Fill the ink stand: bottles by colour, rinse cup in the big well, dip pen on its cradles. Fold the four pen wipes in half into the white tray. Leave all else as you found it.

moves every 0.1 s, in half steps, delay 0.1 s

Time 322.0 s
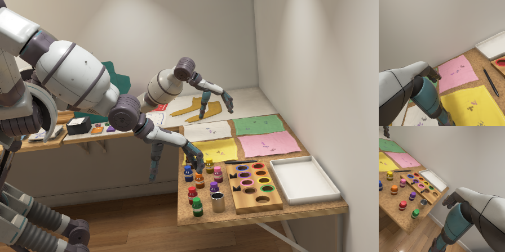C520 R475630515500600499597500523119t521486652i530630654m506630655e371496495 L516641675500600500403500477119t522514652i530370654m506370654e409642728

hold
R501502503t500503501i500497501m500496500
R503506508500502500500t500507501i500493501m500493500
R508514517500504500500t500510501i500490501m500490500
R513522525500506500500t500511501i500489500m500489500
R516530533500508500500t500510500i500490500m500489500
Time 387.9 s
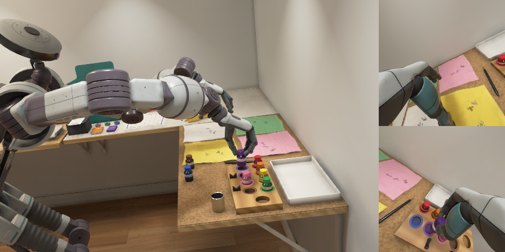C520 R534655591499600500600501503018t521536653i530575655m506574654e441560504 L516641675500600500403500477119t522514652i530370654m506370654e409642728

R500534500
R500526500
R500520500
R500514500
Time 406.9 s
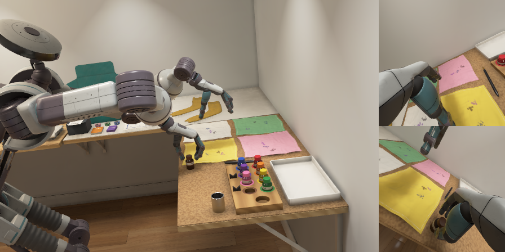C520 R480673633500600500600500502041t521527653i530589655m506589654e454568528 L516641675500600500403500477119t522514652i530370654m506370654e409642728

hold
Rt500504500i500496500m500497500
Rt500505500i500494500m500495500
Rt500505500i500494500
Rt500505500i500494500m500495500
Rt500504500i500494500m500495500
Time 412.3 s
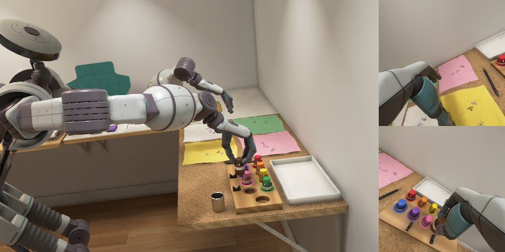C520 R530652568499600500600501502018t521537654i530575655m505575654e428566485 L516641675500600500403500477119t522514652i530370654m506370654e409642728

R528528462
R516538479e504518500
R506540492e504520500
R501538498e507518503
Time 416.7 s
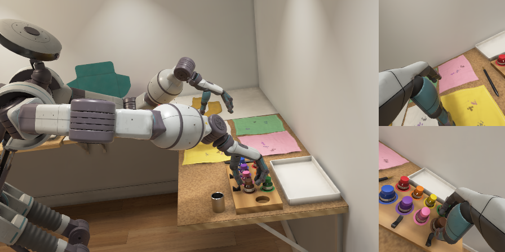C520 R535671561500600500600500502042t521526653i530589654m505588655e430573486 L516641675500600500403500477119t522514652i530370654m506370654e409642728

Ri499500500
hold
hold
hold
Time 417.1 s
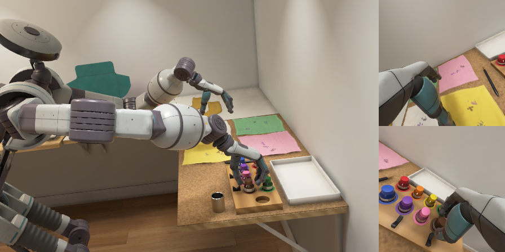C520 R535671561500600500600500502042t521527653i530589654m505589655e430573486 L516641675500600500403500477119t522514652i530370654m506370654e409642728

R500492500t500497500i500503500m501503500
R500484500t500494500i500506500m501507500
R500472500t500491500i500510500m500510500
R498462499t500492500m500508500
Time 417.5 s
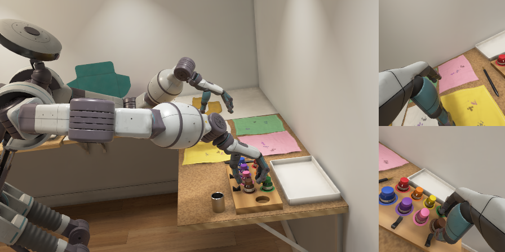C520 R535669561500600500600500502047t521524653i530591654m506592655e430572486 L516641675500600500403500477119t522514652i530370654m506370654e409642728

R489452495
R477450487
R455466473
R436488462
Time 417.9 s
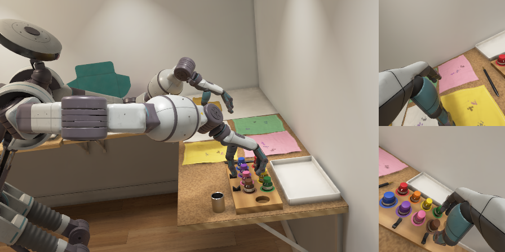C520 R532659560500600500600500502062t521517653i530599654m506600655e426569483 L516641675500600500403500477119t522514652i530370654m506370654e409642728

R425504457
R425506457e435528444
R429506459
R434508461
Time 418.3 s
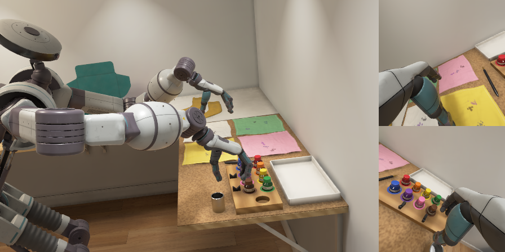C520 R517659551500600500600500502062t521517653i530599654m506600655e414572472 L516641675500600500403500477119t522514652i530370654m506370654e409642728

R444514468
R454526475
R472538483
R488546492
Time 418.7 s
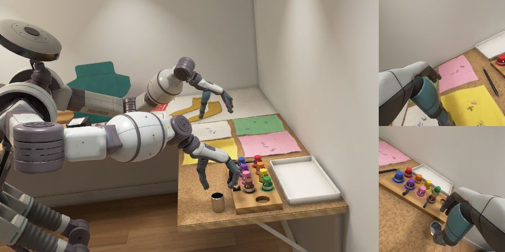C520 R506663545500600500600500502062t521517653i530599654m506600655e402578464 L516641675500600500403500477119t522514652i530370654m506370654e409642728

R498544499
R502540501
R500532500498500499500
R500524500
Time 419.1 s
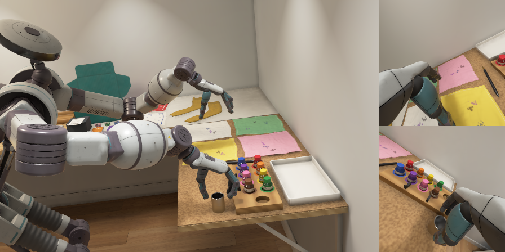C520 R506671544500600500600500502062t521517653i530599654m506600655e403579464 L516641675500600500403500477119t522514652i530370654m506370654e409642728

R500518500
R500514500
R500508500
hold
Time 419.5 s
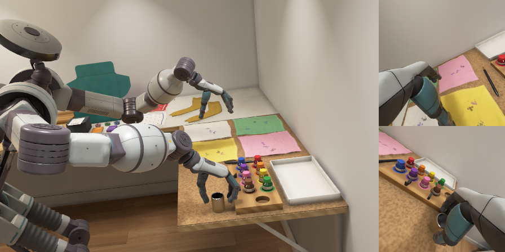C520 R505675544500600499600500502062t521517653i530599654m506600655e404580464 L516641675500600500403500477119t522514652i530370654m506370654e409642728

hold
Rt500505500i500498500m500498500
R499500502t500508500i500495500m500495500
R498500504m500495500
Rt500505500i500495500m500495500
Rt500504500i500496500m500495500
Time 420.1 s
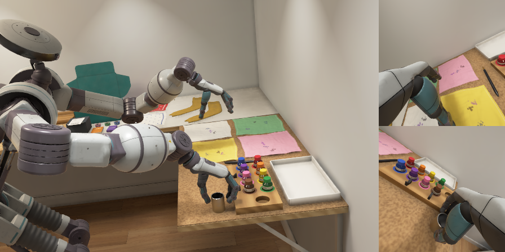C520 R505675545500600499600500502052t521523654i529595654m506596655e404580465 L516641675500600500403500477119t522514652i530370654m506370654e409642728

Rt500504500i500496500m500495500
Rt500504500i500496500m500495500
Rt500504500i500496500m500495500
Rt500505500i500496500m500495500
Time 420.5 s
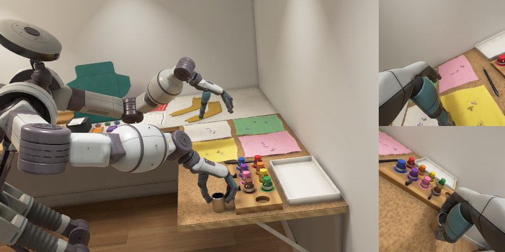C520 R505675545500600499600500502042t521527654i529590654m506590655e404580465 L516641675500600500403500477119t522514652i530370654m506370654e409642728

Rt500501499i501500500m500499499
Rt500505498i500498499m500499499
Rt501510498i500495499m500498499
Rt501513498i500493499m500496499
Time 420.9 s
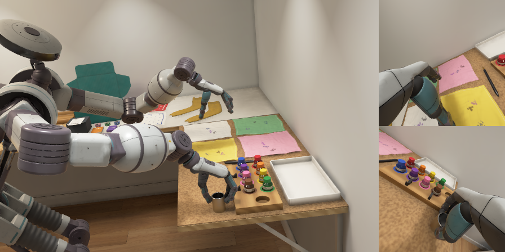C520 R505675545500600499600500502040t521528653i530589654m506588654e404580465 L516641675500600500403500477119t522514652i530370654m506370654e409642728

Rt501511498
Ri500493499m500495499
hold
R500498500
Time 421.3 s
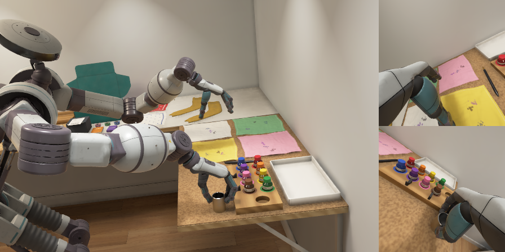C520 R505675545500600499600500502038t522530653i530589654m506588654e404580465 L516641675500600500403500477119t522514652i530370654m506370654e409642728

R500492500t500511498
R498484499
R498470499
R500458500
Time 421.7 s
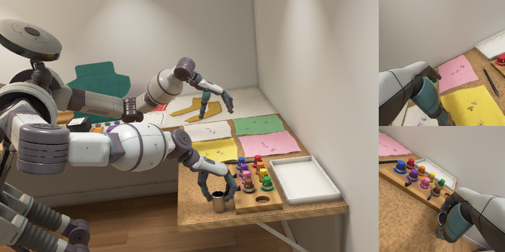C520 R505673545500600499600500502038t522530653i530588654m506588655e404579464 L516641675500600500403500477119t522514652i530370654m506370654e409642728

R506442501e488498492
R515436500
R542454499
R571474499
